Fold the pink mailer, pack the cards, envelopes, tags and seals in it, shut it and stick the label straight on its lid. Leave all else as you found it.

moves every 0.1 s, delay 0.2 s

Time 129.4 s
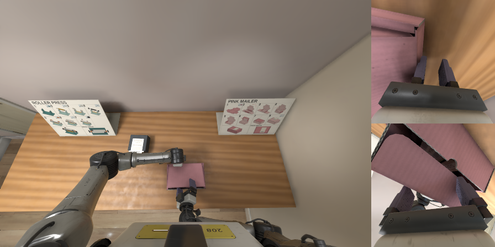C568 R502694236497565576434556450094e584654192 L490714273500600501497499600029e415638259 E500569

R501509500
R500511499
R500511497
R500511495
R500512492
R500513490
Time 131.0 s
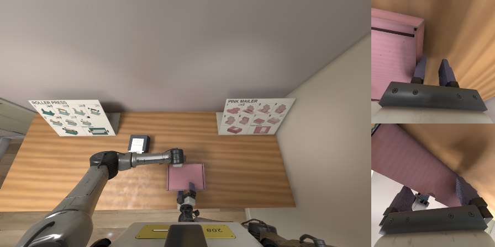C568 R502712231499564577435558451094e580655192 L490714272500600500497500600030e415639259 E500569

R500486493499500501460 L494491500503500500500
R502469488498499500460 L488480500507500500500
R507457490494495498500 L479468500512500500500
R516456499489490495500e531492503 L471460501516501500500
R524471512483486493460e536493519 L460463502522501500500
R528487523479483492460e536493532 L451472502527501500500
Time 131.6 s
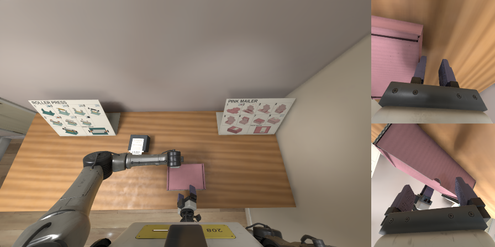C568 R504701227497567574437556447085e585653189 L485706272500600510497490600030e408636259 E500569

R529497527477481491460e534492540 L446489500530500500500
R530500528477480490460e530490545 L444503500532500500500
R531501528477481490460e526489547 L445512500532501500500
R531501527477481491460 L444515499532501500500e472491464
R529501526478482492500 L445515498532501500500e480494469
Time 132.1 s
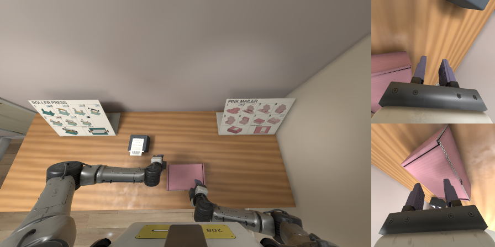C568 R519694239491592539470534411036e605647210 L457696272500580559498441580030e381626242 E500569

R527500523480484492500 L446514497532502500500e487498473
R522499519484487494500 L448512497531502500500e494502478
R516500513488491496500 L452511497528501500500e500506483
R509500506493495497500 L462508497522501500500
L474506498516501500500
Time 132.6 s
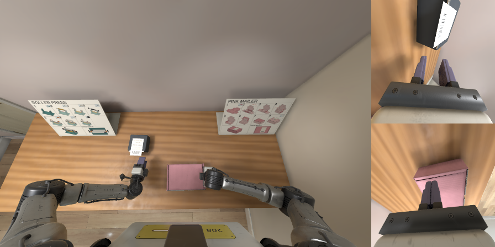C568 R533694252498600504500504400000e612641228 L429703271502536593500407536030e375626228 E500569

L486503500509500500500
L496501500
hold
hold
L500500507
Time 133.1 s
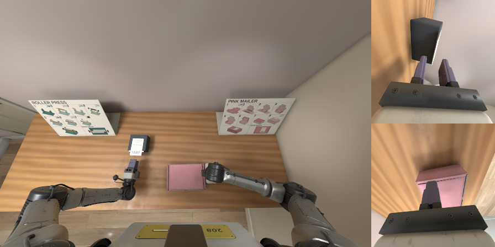C568 R534694253500600500503500400000e612641229 L419705270503517599500401517030e376628226 E500569

L500500515
R500500501 L501500520
L501500519
L500500518
L500500517
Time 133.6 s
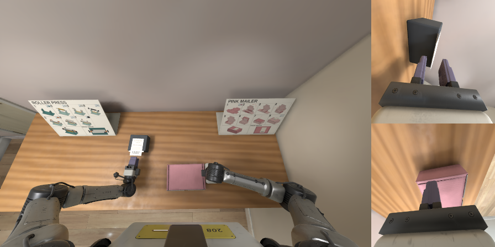C568 R534694253500600500503500400000e612641229 L420705275502517599500401517030e376628228 E500569

L500500510
hold
hold
L500500500
L500500500500500500470
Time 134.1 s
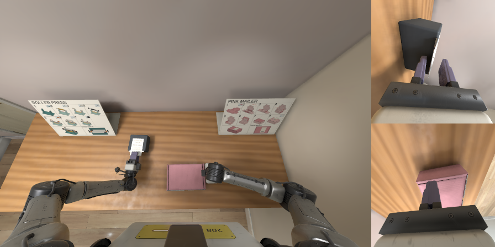C568 R534694253500600500503500400000e612641229 L420705282502517598500401517030e377627230 E500569

hold
hold
hold
hold
hold
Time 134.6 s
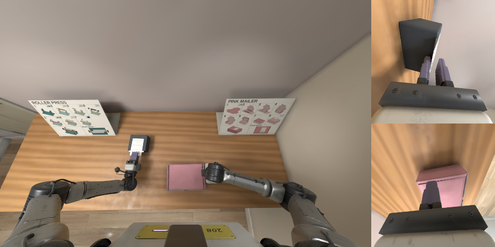C568 R534694253500600500503500400000e612641229 L420705282502517598500401517007e377627230 E500569

L500499500
L500490496
L502478491e487486499
L510468482e485484496
L522464478500499500500e489489494
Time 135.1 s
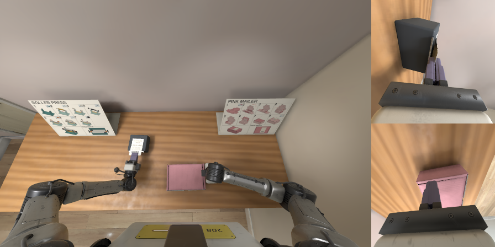C568 R534694253500600500503500400000e612641229 L420702281502517599501401517000e376626230 E500569

L539475474e503505494
L552490473e519523496
L560498473e530533496
L560500473500499500500e534535495
L559501473e539535493
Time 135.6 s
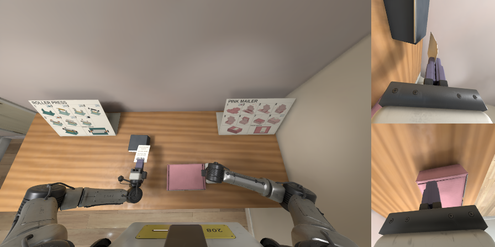C568 R534694253500600500503500400000e612641229 L441691268501517598500402517000e378630227 E500569

L559501473500499500500e542534491
L559500473e545532490
L559500473500499500500e547530488
L558501474e548528481
L558501474500499499500e549525472
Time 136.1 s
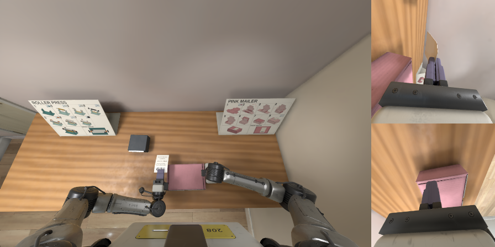C568 R534694253500600500503500400000e612641229 L469691255499518598500402518000e395644224 E500569

L558500473e550521468
L555501474500499500500e549516466
L546505479e544511473
L534510484e536507484
L521515491
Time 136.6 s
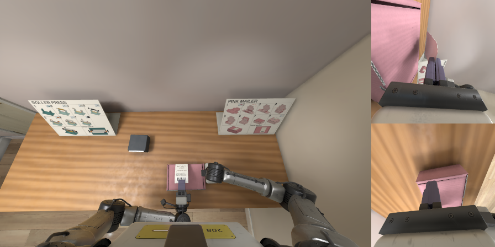C568 R534694253500600500503500400000e612641229 L499691242497517598499402517000e421656210 E500569

L512519495
L505521497
L502520499
L500513500
hold
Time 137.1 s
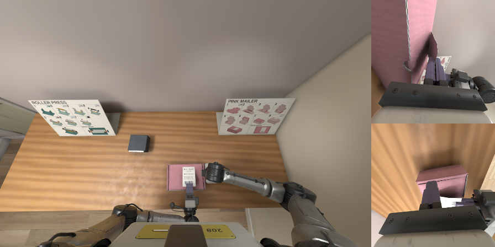C568 R534694253500600500503500400000e612641229 L507701238497517598500401517000e436658205 E500569

hold
hold
R491501501
R480503503
R466504505
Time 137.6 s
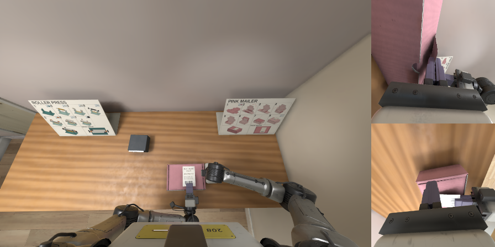C568 R533694253500600500503500400000e611641230 L507703238497518598499402518000e436658205 E500569

R458505506
R452507506
R452511507
R465518505
R481524503
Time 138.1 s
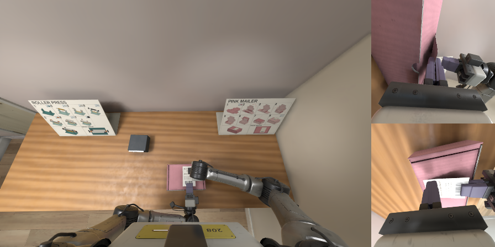C568 R512698256500600500503500400000e591650235 L507703238497517598500402517000e436658205 E500569

R494523500
R499518500
R500514500
R500510500
R501511500
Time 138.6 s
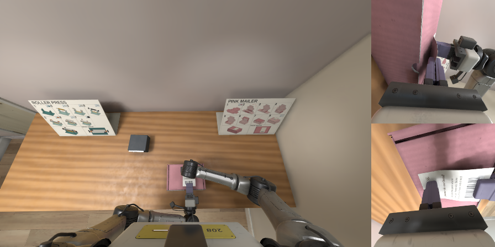C568 R506707256500600500503500400000e585652234 L507703238497517598500402517000e436658205 E500569

hold
hold
L500499499500500500514
hold
hold
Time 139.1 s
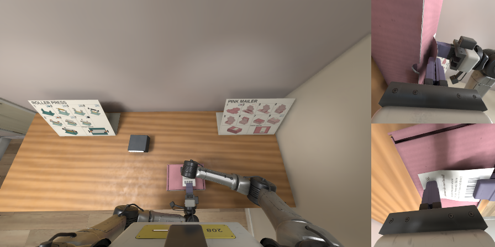C568 R506707256500600500503500400000e585652234 L507703238497517598500402517000e436658205 E500569

hold
hold
hold
L499499494
L499497484
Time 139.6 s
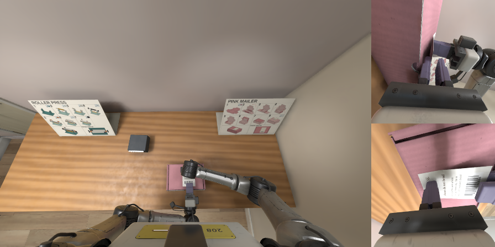C568 R506707256500600500503500400000e585652234 L507703238497517598499402517014e436658205 E500569

L493493473
L480489466
L464486469e464492476
L450485479e450487476
R500507499 L443484488e444483480
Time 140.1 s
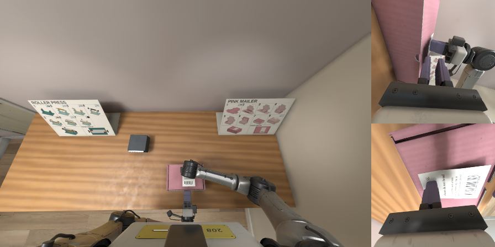C568 R506707256500600500503500400000e585652234 L500698225497518598499402518014e429657196 E500569

R500499499 L444484492
R501494489 L453486493
R501491472 L465490495
R502497468 L479494496
R501507482 L492498498
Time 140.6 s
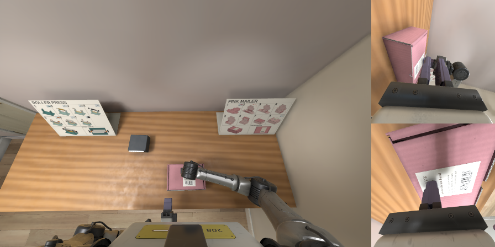C568 R507705251500600500503500400000e586653232 L475691220498518598500402518014e404648191 E500569

R501513497
R501512501
R500510499
L499500500
R500506499 L499500500
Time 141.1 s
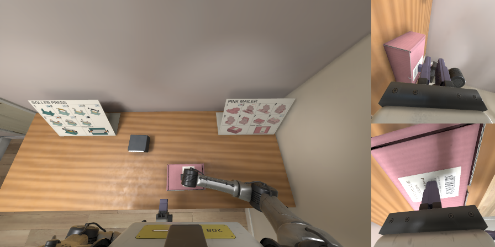C568 R507707247500600500503500400000e586653229 L473691219497517598500402517014e402647191 E500569

R500498499
R501493490
R501490473
R501497468
R500507481
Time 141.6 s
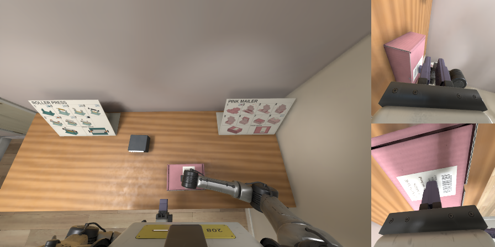C568 R507705242500600500503500400000e587653226 L473690220497517598500402517014e402647191 E500569

R500512496
R500512501
R500509500
R500509500
R500510500
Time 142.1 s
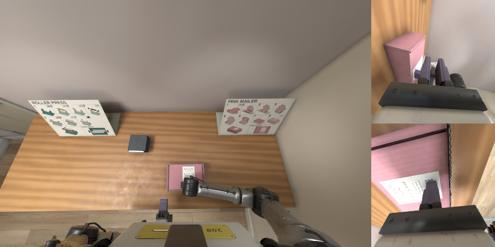C568 R507708237500600500503500400000e587654223 L473691219497517598500402517014e402647191 E500569

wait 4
L498499500
hold
hold
hold
R500497500500500500540 L499500499500500500540
R502483500500500500540 L499500499500500500540
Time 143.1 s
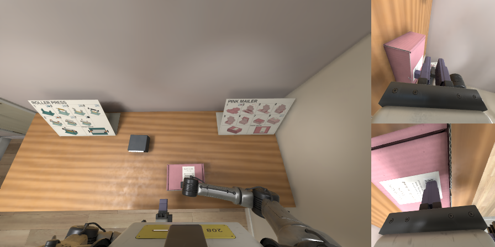C568 R507707237500600500503500400000e587654223 L473690219497517598500402517014e402647191 E500569

R511465502500500500540 L500500500500500500540
R525456504500500500540 L501500501500500500540
R544465507500500500540 L501500501500500500540
R557478508499500500540 L500500500500500500538
R562488509499500500540
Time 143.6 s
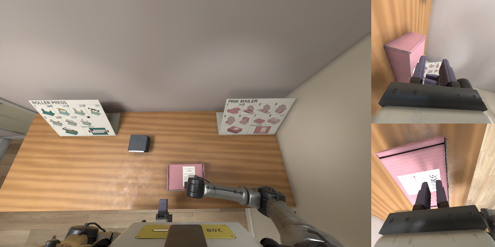C568 R514693238500600500503500400020e593652224 L472690220497517598500402517037e402647191 E500569

R558492509500500500537e555464500
R546495506
R532496504
R516498502
hold
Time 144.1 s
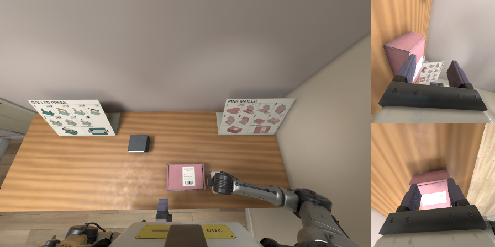C568 R542688242500600500503500400065e620636224 L473690220497517598499402517070e402647191 E500569

hold
hold
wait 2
L501501500
hold
hold
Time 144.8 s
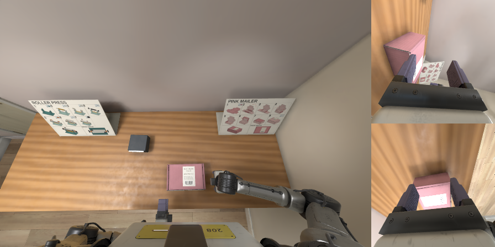C568 R545687243500600500503500400071e624633224 L472690219497517598500402517070e402647191 E500569

hold
hold
hold
hold
hold
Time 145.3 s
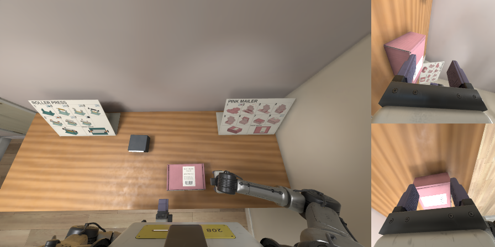C568 R545688243500600500503500400071e624633224 L473690219497517598500402517070e402647191 E500569

hold
hold
hold
hold
hold
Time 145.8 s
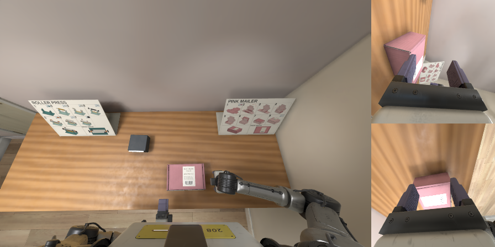C568 R545688243500600500503500400071e624633224 L473690219497517598500402517070e402647191 E500569

done
